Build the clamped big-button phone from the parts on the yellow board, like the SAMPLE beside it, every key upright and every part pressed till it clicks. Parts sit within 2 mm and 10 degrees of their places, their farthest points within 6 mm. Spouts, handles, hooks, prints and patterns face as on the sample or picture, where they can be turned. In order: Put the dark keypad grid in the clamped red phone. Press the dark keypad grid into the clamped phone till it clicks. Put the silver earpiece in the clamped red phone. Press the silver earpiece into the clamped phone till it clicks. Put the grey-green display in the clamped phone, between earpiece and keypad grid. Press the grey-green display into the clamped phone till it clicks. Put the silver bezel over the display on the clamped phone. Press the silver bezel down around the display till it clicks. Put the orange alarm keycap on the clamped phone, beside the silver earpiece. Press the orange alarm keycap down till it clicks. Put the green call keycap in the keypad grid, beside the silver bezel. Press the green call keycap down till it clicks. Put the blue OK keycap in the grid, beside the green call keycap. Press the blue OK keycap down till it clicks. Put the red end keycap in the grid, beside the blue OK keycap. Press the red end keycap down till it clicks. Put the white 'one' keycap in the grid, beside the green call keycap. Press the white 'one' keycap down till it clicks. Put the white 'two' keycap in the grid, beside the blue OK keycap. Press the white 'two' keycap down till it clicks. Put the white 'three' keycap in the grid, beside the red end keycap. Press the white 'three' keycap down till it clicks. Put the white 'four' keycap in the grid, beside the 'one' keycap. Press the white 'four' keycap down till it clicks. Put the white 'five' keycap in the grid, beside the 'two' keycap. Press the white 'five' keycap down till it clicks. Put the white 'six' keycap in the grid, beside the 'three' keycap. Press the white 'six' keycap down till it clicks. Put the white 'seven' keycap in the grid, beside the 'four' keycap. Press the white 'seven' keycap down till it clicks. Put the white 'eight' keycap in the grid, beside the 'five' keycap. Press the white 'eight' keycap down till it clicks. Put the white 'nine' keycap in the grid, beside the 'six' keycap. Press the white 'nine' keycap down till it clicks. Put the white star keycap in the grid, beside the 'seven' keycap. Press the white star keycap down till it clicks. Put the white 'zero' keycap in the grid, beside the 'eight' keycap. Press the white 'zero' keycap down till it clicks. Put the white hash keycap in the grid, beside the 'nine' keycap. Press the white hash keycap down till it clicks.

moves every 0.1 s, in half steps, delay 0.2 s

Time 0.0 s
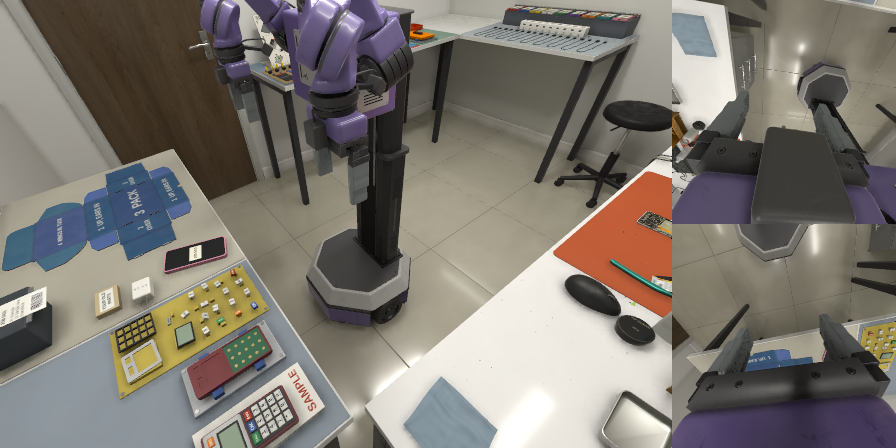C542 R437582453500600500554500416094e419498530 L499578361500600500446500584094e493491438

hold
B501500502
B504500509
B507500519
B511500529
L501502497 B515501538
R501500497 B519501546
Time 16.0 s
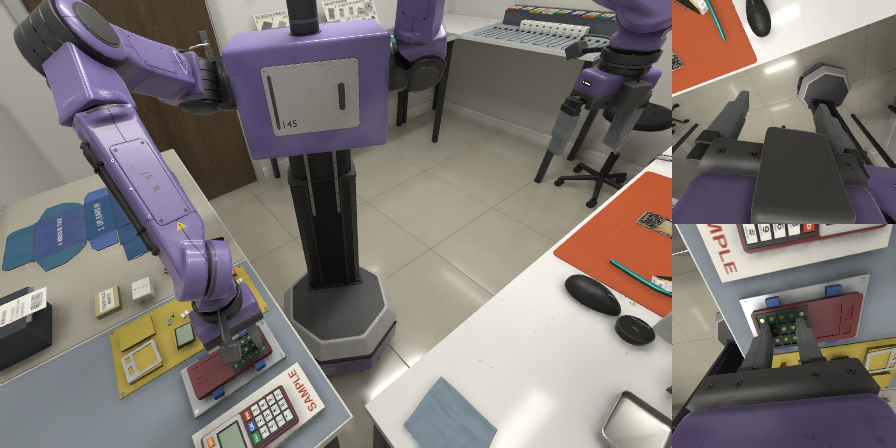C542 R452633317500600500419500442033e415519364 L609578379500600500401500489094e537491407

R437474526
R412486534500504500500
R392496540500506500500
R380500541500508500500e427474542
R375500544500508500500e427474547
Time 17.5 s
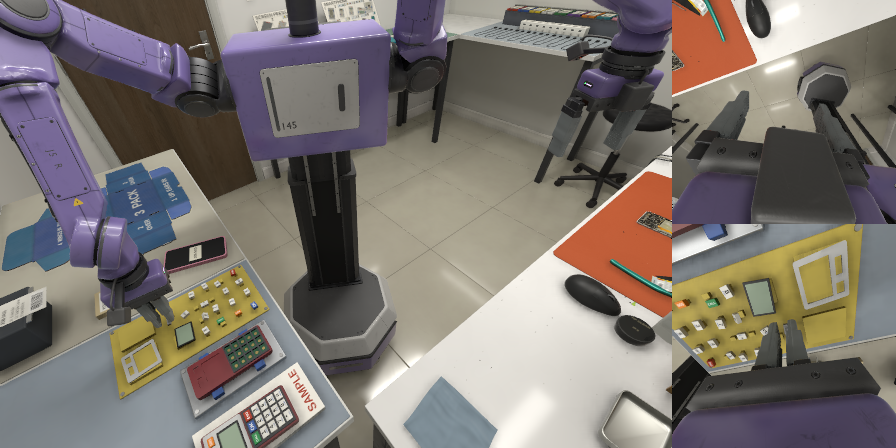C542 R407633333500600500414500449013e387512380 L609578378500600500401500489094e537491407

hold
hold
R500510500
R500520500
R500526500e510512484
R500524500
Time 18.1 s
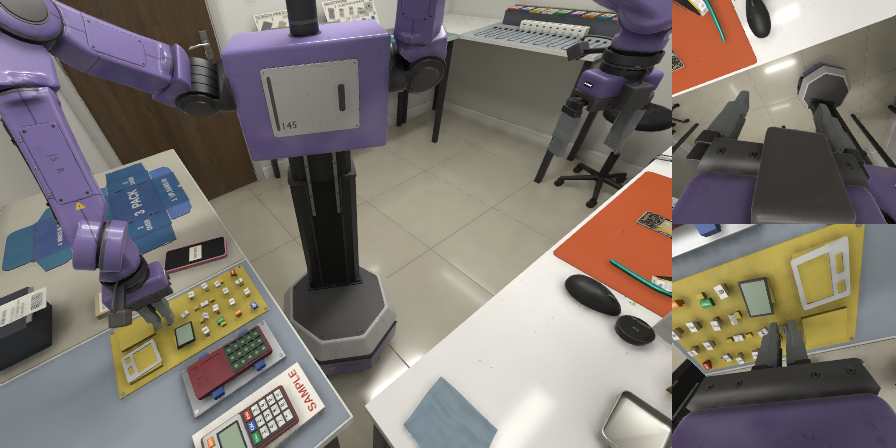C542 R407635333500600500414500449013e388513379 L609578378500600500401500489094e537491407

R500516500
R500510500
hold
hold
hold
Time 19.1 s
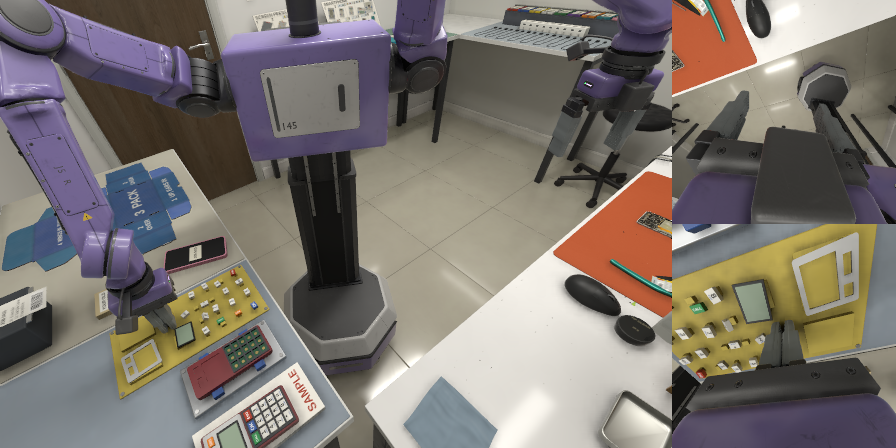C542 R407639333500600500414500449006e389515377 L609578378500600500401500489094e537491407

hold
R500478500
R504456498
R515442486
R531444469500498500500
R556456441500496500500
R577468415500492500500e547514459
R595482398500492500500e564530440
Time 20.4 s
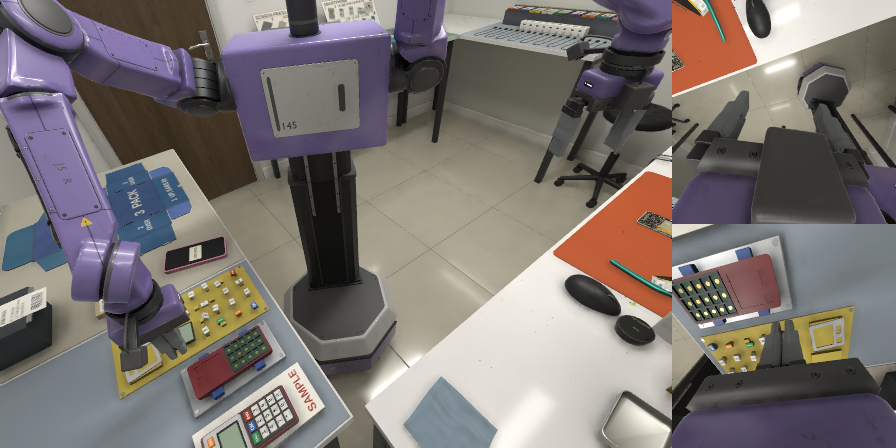C542 R428627310499600501417500444006e403519367 L609578378500600500401500489094e537490407

R532524464
R515524481
R506516490
hold
hold
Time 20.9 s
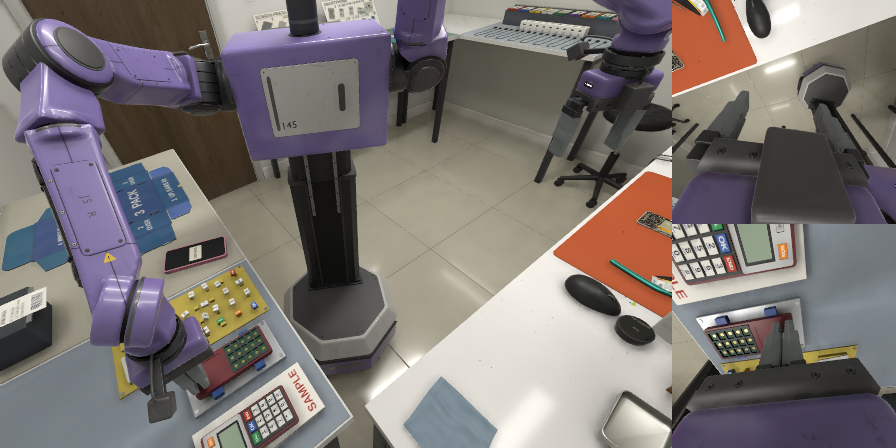C542 R437631301500600501418500442006e409526361 L609578378500600500401500489094e537490407

hold
R498502501
R498506501
R498510501
R500512500
hold
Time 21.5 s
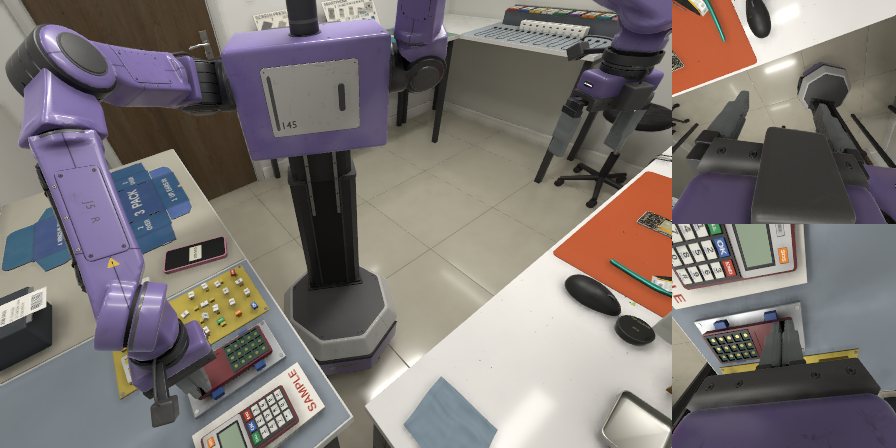C542 R437632300500600500418500442006e409527361 L609578378500600500401500489094e537490407

R500504500
hold
hold
R500502500500498500510
R500502500500498500507
hold
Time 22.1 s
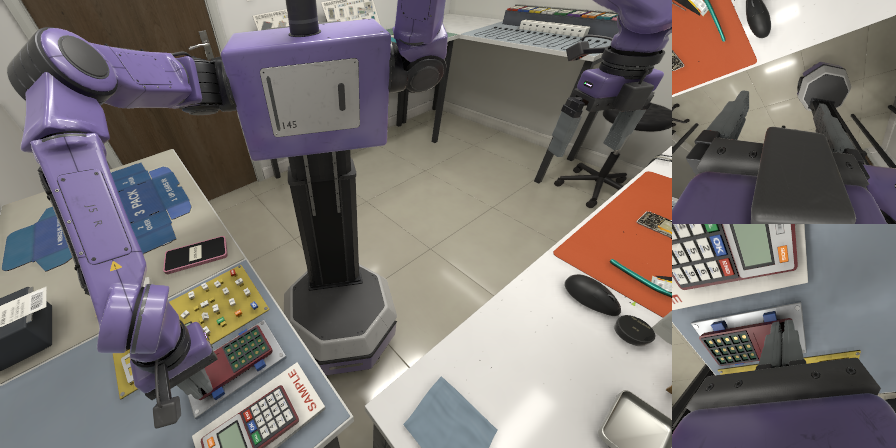C542 R437633300500600500418500442006e410527361 L609578378500600500401500489094e537490407

hold
R500496500
R500488500
R492484502
R478486506
R472498507
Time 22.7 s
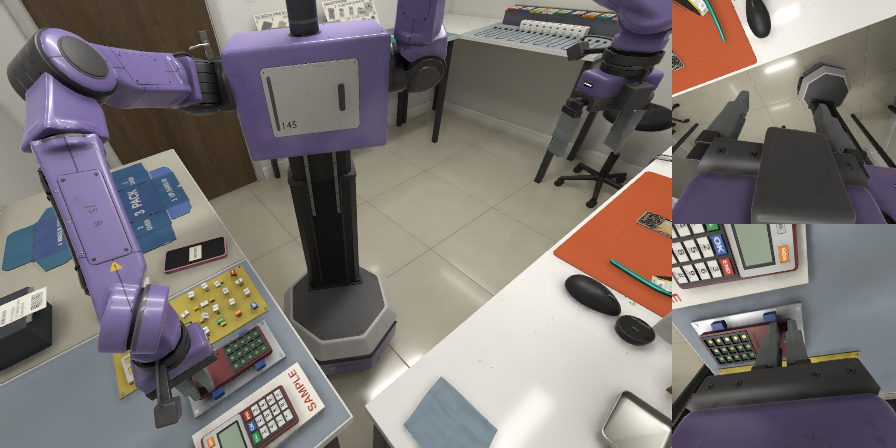C542 R437633300500600500419500441013e409527361 L609578378500600500401500489094e537490407

R478512506
R487528502
R496544502
R500546500
R497546499
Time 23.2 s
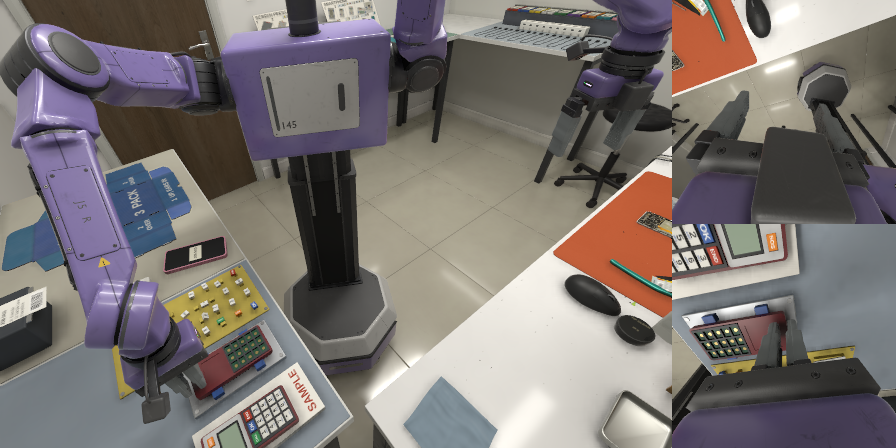C542 R434633301500600500419500442013e407527362 L609578378500600500401500489094e537490407

R497546499
hold
hold
hold
R497514499e507496501
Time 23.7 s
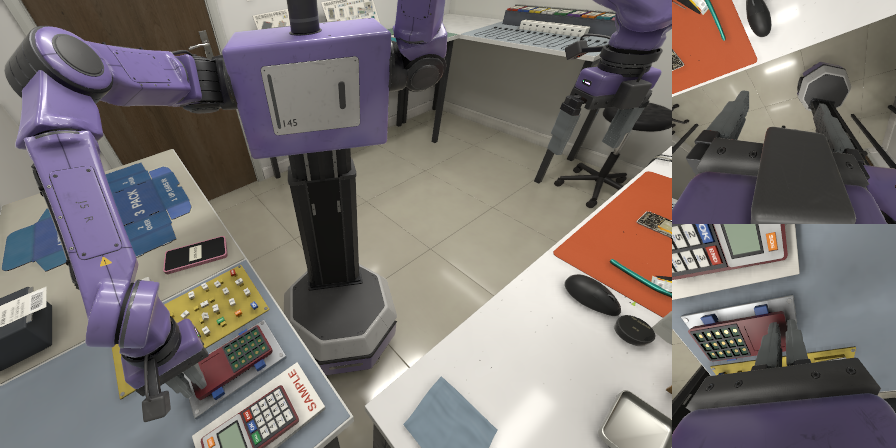C542 R434633301501600499419500442013e406528361 L609578379500600499401500489094e537490407

R498484501503502501540e505476511
R495472507501514502540
R494468519500530500528
R485468532498554501500
R476482545500576500500
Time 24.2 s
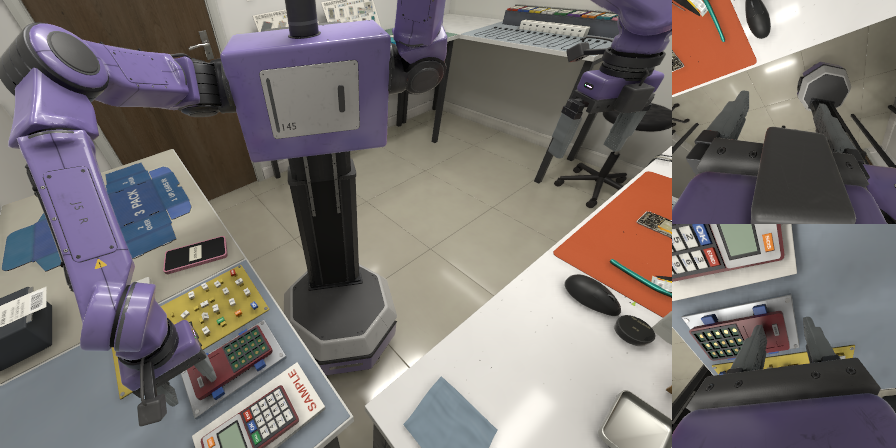C542 R433631301500600500416500446055e407524363 L608578377500600500401500489094e537491407

R469494551500594500500
R464502553500606500500e502456526
R463502556500612500500e509454527
R465500560500614500500e513454527
R466498562500614500500e501462529
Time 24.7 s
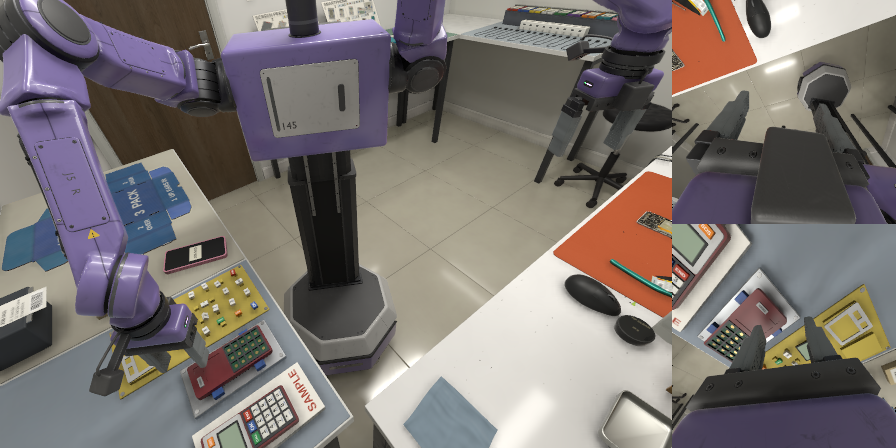C542 R427629311500600500400500506055e406515368 L608578378500600500401500489094e537491407

R466498562500612500500e494466528
R466500557502604499500e484474526
R468504549502594499500e486478522
R475518539502574499500e487494509
R483530529501554502500e490508498
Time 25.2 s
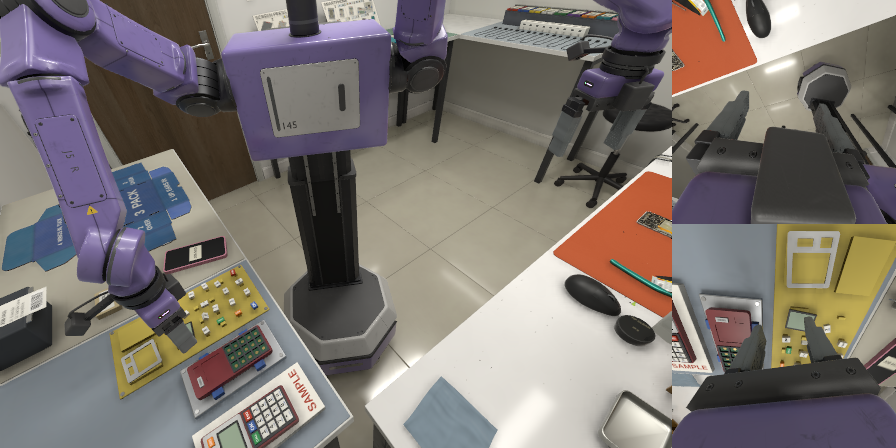C542 R420628323500600500431501572055e404508374 L609578378500600500401500489094e537490407

R491534518501532502500
R495530509501518502500
R499518503
R498510501
hold
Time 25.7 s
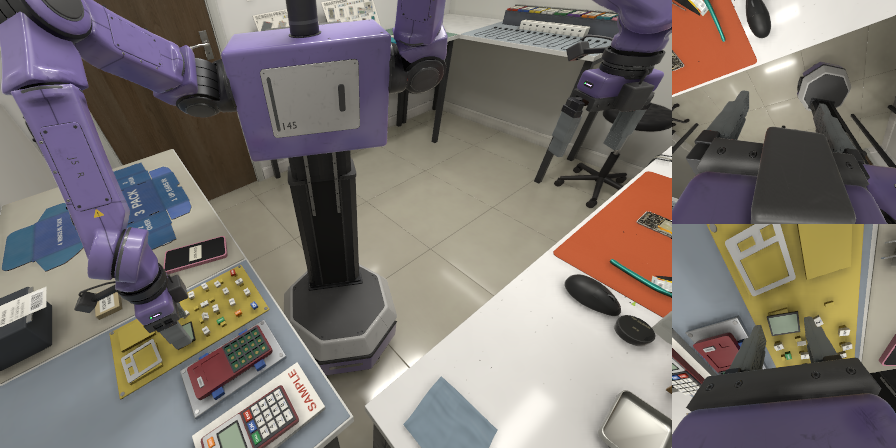C542 R418634327500600500451500587055e403510373 L609578378500600500401500489094e537491407

hold
R500500500
hold
R500506500
R500514500
R500520500
R500518500
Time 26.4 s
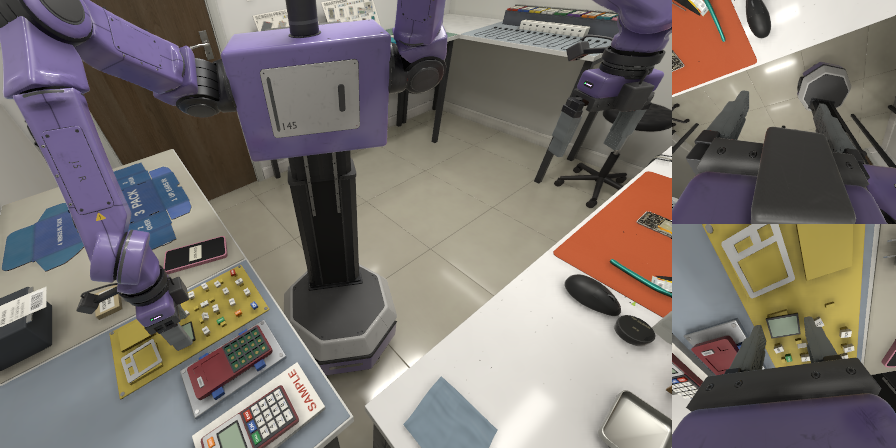C542 R418635327500600500452500588055e404511372 L609578378500600500401500489094e537491407

R500512500
hold
hold
hold
R500500500500500500485
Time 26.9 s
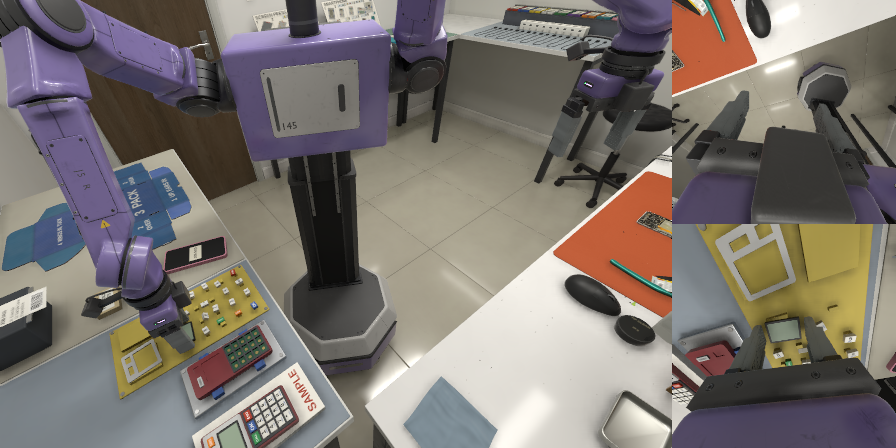C542 R418637327500600500452500588055e404512371 L609578378500600500401500489094e537491407

hold
hold
hold
R500500500499500498495
hold
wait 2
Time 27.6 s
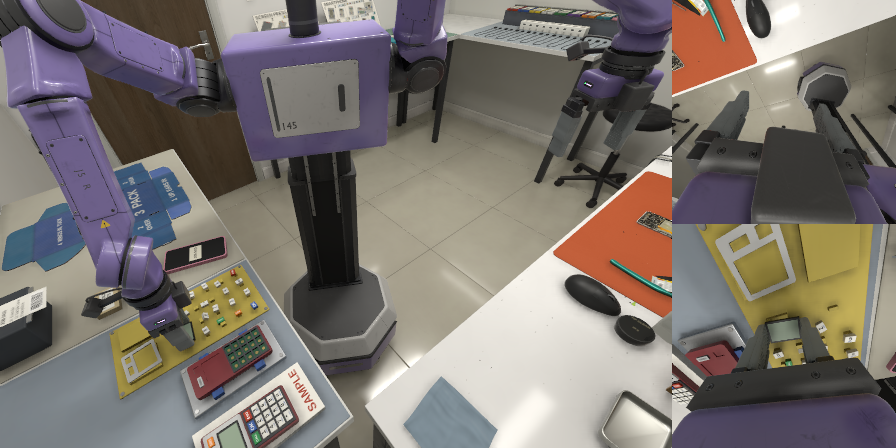C542 R418637327500600500452500588045e403512371 L609578378500600500401500489094e537491407

R500484500
R504466498
R514452488500498500500
R532452475501494502500
R557460452501490502500
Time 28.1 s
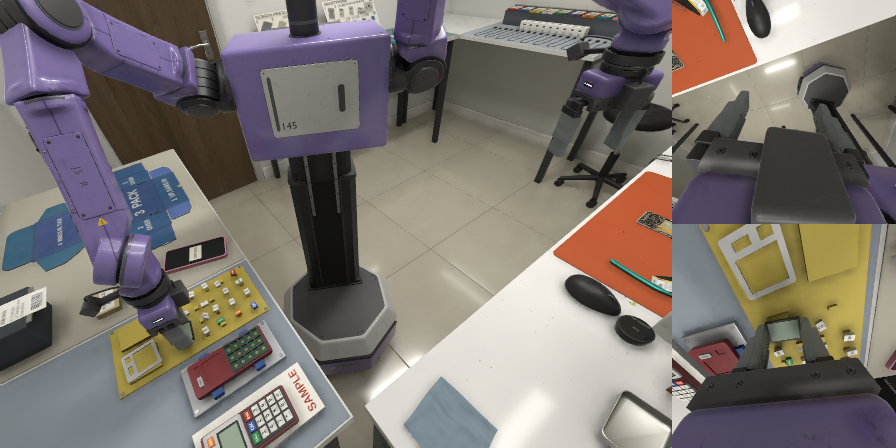C542 R418635327500600500452500587045e403510373 L609578378500600500401500489094e537491407

R576470433500488500500
R589482423500488500500
R588492425499488498500e552534461
R573506440500490500500
R554518456499492498500
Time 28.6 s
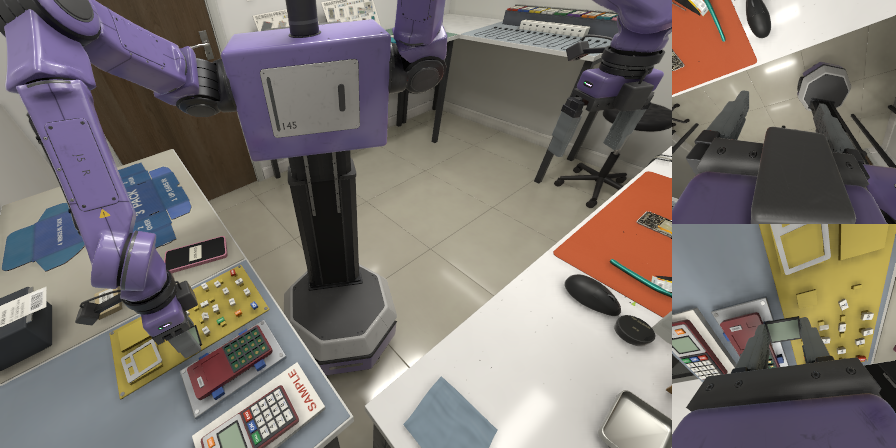C542 R430628316500600500446500584045e410513369 L609578378500600500401500489094e537491407

R533526472
R517524485499496498500
R508516494
hold
hold
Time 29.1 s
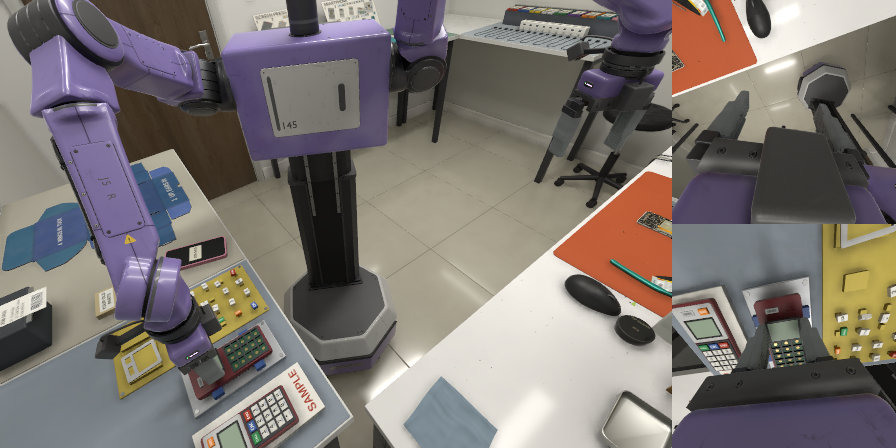C542 R440631308500600500442500581045e415519364 L609578378500600500401500489094e537490407

hold
R498502501
R497506499
R497510499
R498512501
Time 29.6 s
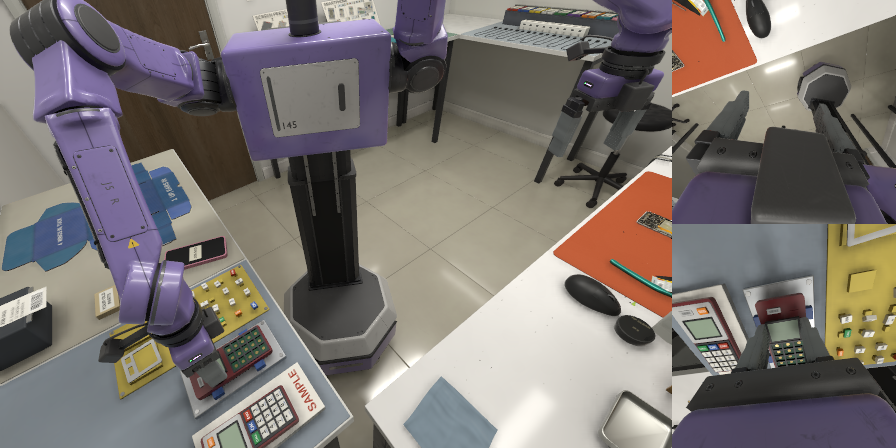C542 R440632308500600500441500581045e415519364 L609578378500600500401500489094e537490407

R500508500
hold
hold
hold
R500502500500500500510
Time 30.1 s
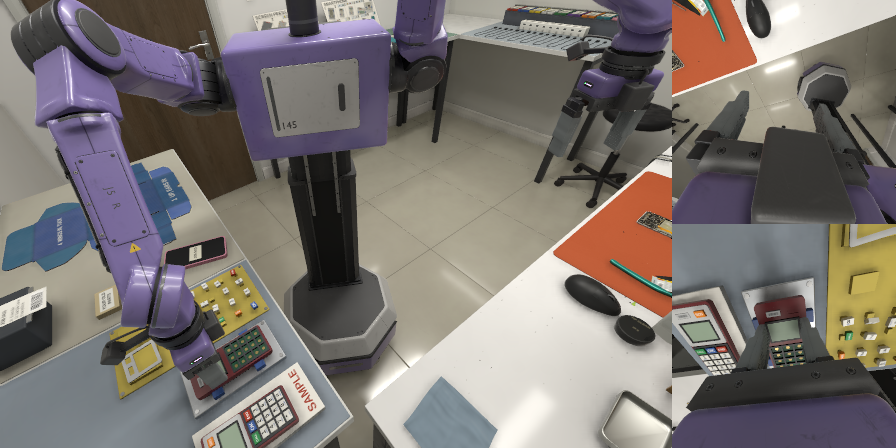C542 R440633308500600500442500581045e415520363 L609578378500600500401500489094e537490407

R500502500500500500507
hold
hold
R500496500
R500488500
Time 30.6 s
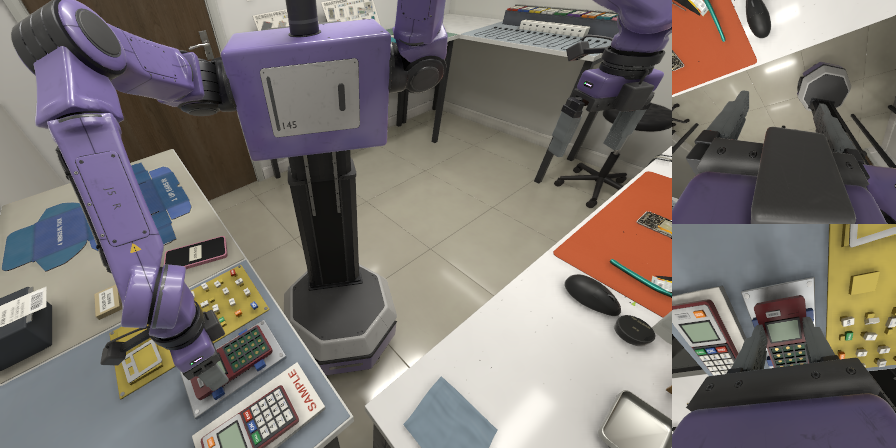C542 R440633308500600500442500581052e415520363 L609578378500600500401500489094e537490407

R500484500
R500486500
hold
hold
hold
R500500500500500500464
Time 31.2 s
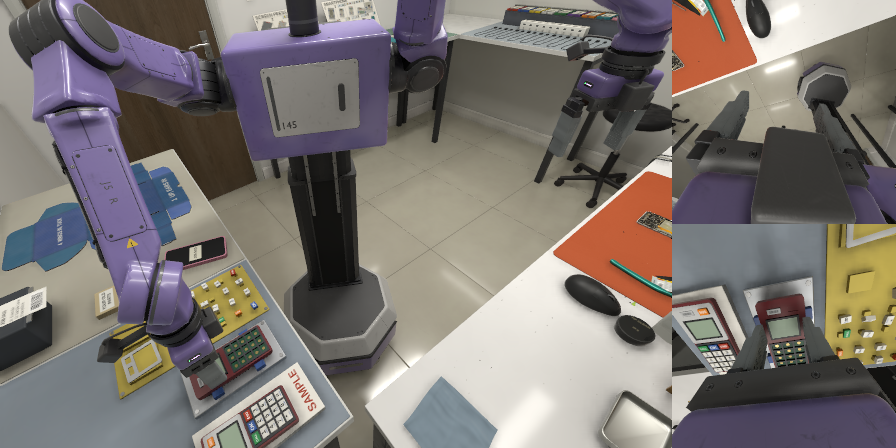C542 R440631308500600500442500581052e415519364 L609578378500600500401500489094e537490407

hold
hold
hold
R500506500
R500516500
R500528500
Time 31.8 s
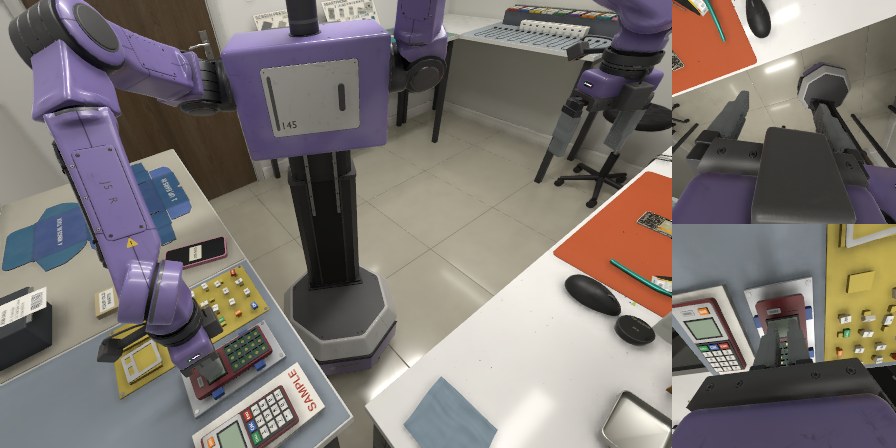C542 R440631308500600500442500581016e415519364 L609578378500600500401500489094e537490407

R500540500
R500542500
hold
R498542501
hold
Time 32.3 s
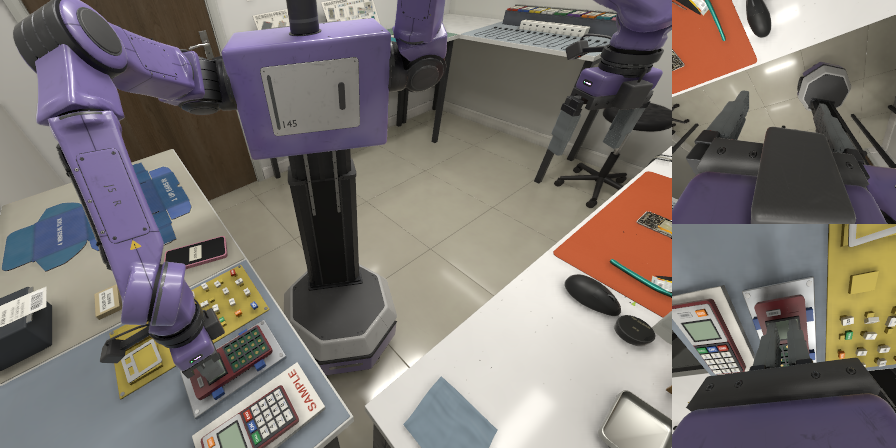C542 R440633308500600499442501581016e415521363 L609578379500600499401500489094e537490407

hold
hold
R500510500
R496484500503500501540
R481472503502500499540
R461468508500498500540e477470520
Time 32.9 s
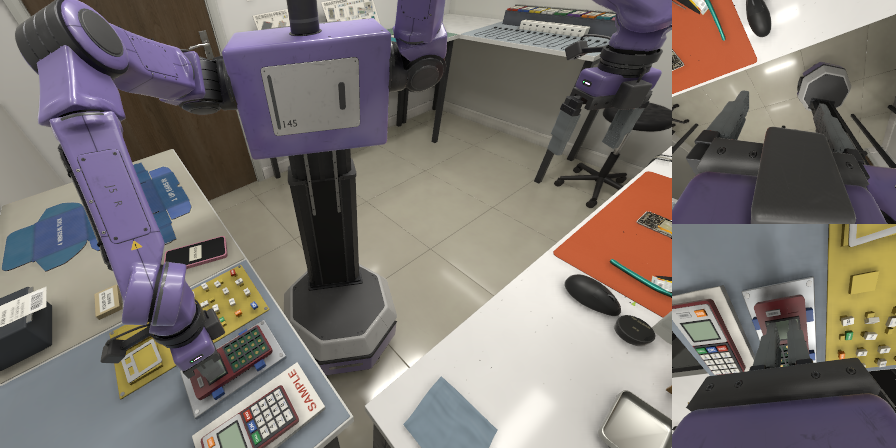C542 R440633308500600499442500581016e415520363 L609578379500600500401500489094e537491407

R432472516499496498515e460472522
R405484520500494500500e445480525
R381494521500492500500e428486526
R369500520500492500500
R370502522500492500500
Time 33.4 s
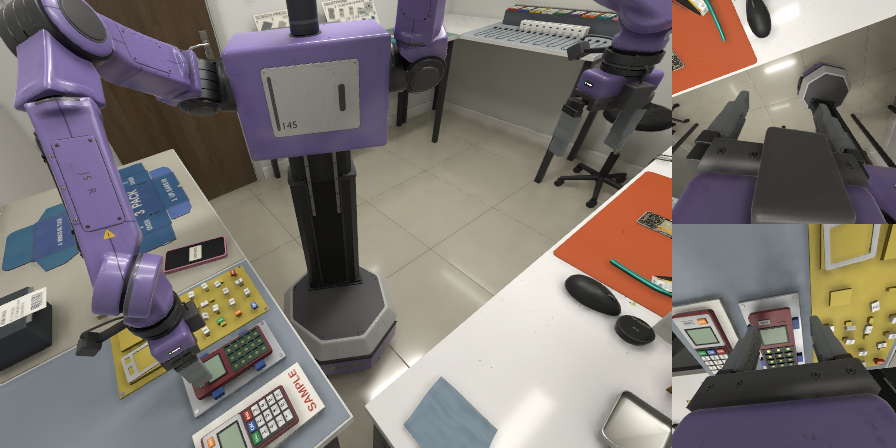C542 R429628310500600500440500580069e407515368 L609578378500600500401500489094e537491407

R384504522501492502500
R409514518501494502500
R434530515501496502500
R461534508
R479532502
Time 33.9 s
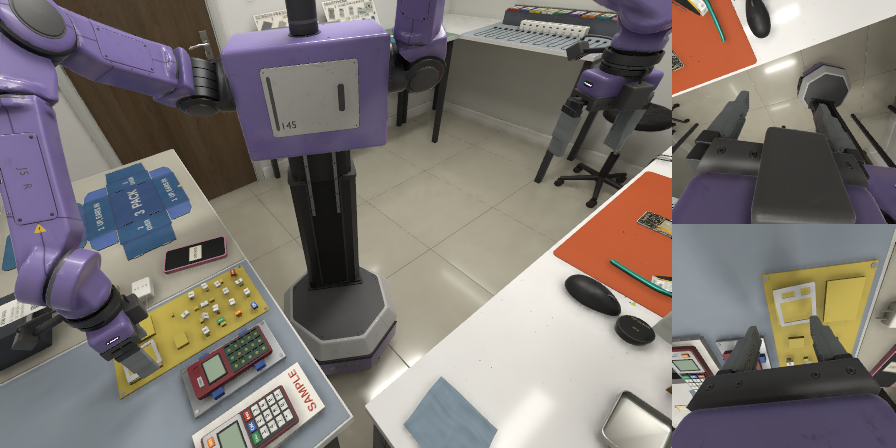C542 R405629314500600500436500577069e393516373 L608578378500600500401500489094e537490407

R491520500
hold
hold
hold
hold
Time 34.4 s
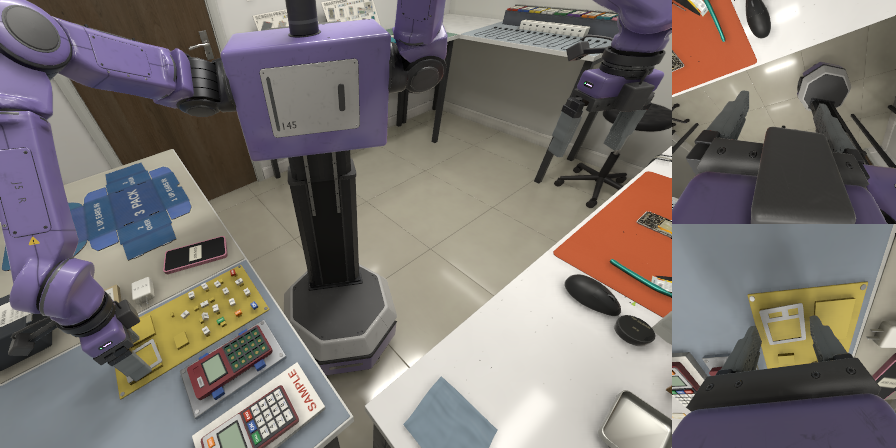C542 R401634315500600500435500576069e392518372 L609578378500600500401500489094e537490407

hold
R500506500
R500512500
R500518500
R500520500
R500516500
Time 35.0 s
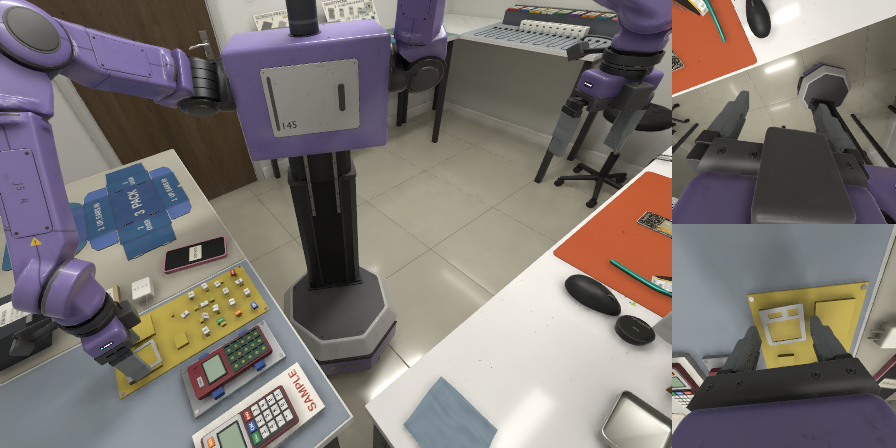C542 R402635315500600500435500576069e392519371 L609578378500600500401500489094e537490407

hold
hold
R501502502
R501502502500500500485
hold
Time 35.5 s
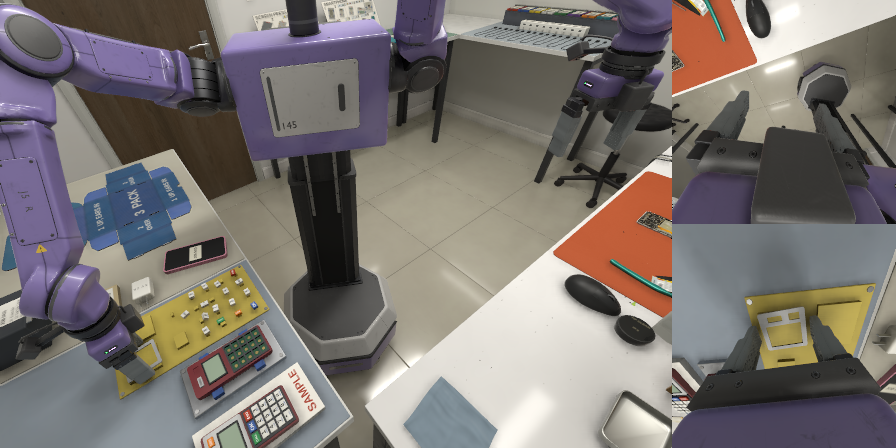C542 R402638315500600500435500576069e392521370 L609578378500600500401500489094e537490407

hold
hold
R498502501500500500495
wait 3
R498484501
R502466499
R516450497e513470513
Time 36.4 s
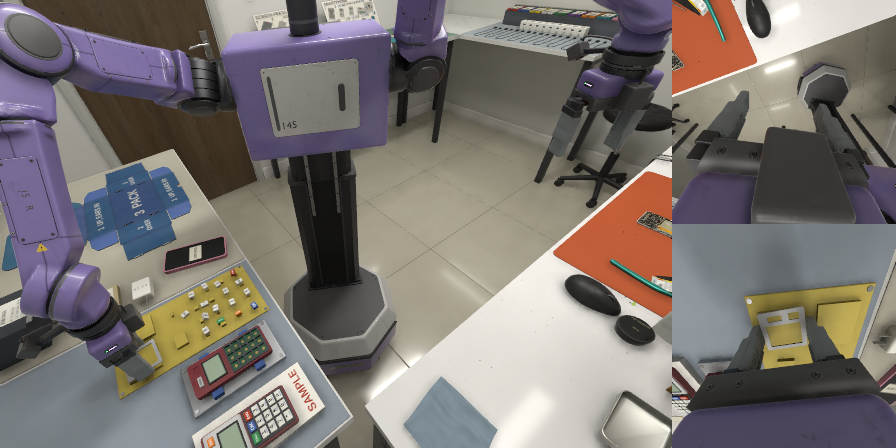C542 R402637315500600500435500576059e392520371 L609578378500600500401500489094e537490407

R539448492500502500500
R567458487500504500500
R593468481502506499500
R616482477502508499500
R627492473500508500500
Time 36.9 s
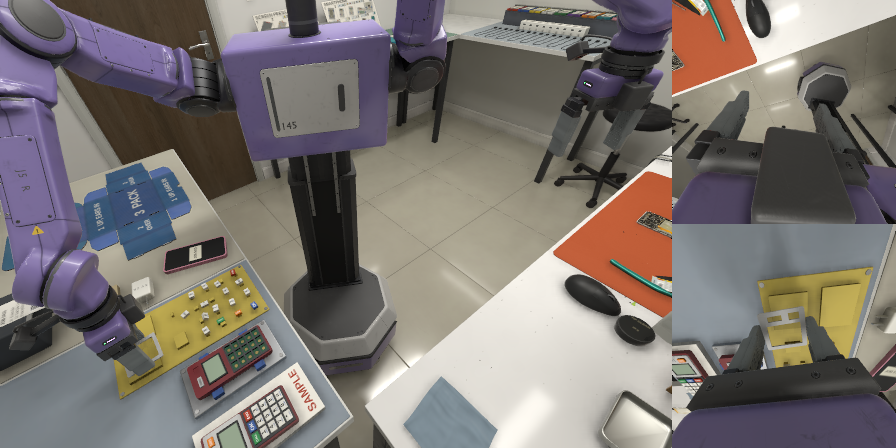C542 R410629313500600500437500577059e397515372 L609578378500600500401500489094e537491407

R626498476500508500500e579506470
R615500479e574508474
R590510484499506498500
R565520488
R539524492
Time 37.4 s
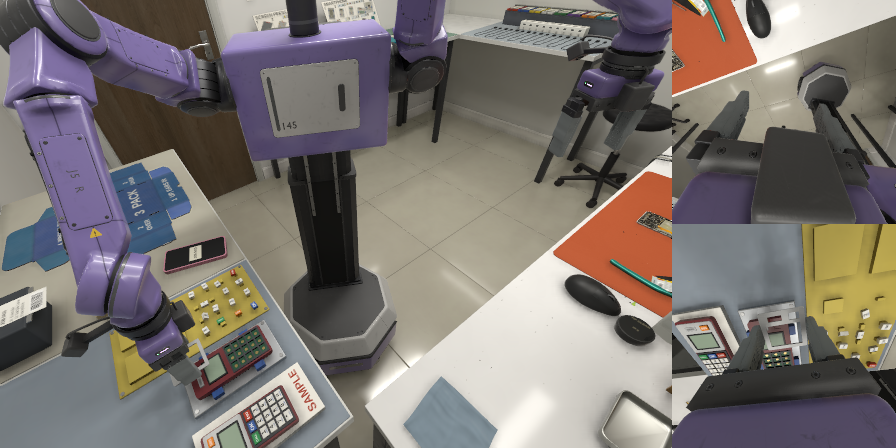C542 R433628308499600500441499580059e411516366 L609578378500600500401500489094e537490407

R520524495
hold
hold
hold
R500500500
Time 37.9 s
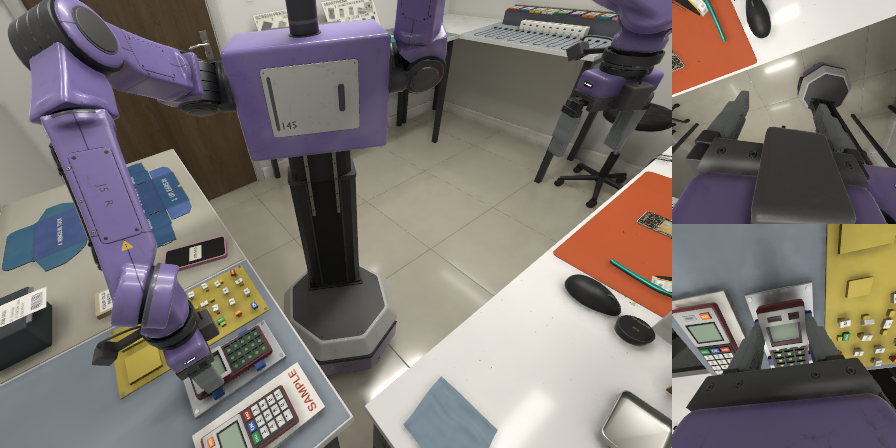C542 R438632307500600500442500581059e415519364 L609578378500600500401500489094e537490407

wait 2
R499502498
R497504499
R497506499
R497510499
hold
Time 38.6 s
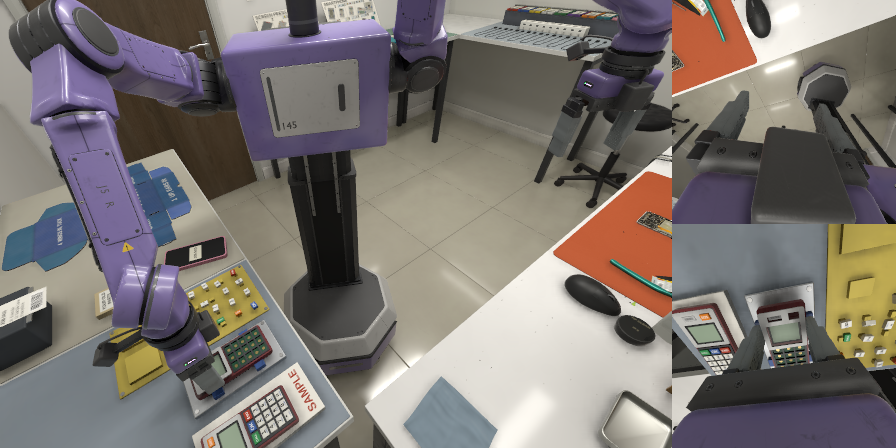C542 R438632307500600500441500581059e415520364 L609578378500600500401500489094e537490407

R500506500
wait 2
R500502500
R500500500502500499510
R500500500502500499506
hold
